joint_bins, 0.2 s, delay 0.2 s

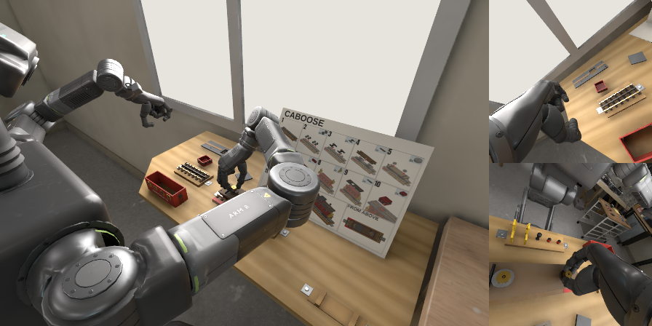R joints 88 13 -83 63 119 -98 -96, 463 -14 76, 0 0 -100, -86 50 0, 10, tips 16 34 124, 24 58 125, 6 59 125, -10 40 60, -21 40 55. L joints 78 73 -51 120 72 -86 43, 449 326 197, 0 0 -100, -100 0 0, 23, tips 17 -20 106, 17 -74 107, 6 -44 74, -10 -40 66, -21 -39 59. Torso joints 263. Base. Camera 26 -451 586, 62 55 -56, 65 -76 -3

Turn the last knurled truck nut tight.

126 138 131 142 127 146 156 0 128 128 128 128 128 128 128 128 128 128 128 128 128 129 126 128 128 128 128 128 128 128 63 128 128 128 128 128 128 128 128 128 128 128 128 128 128 128 128 128 128 128
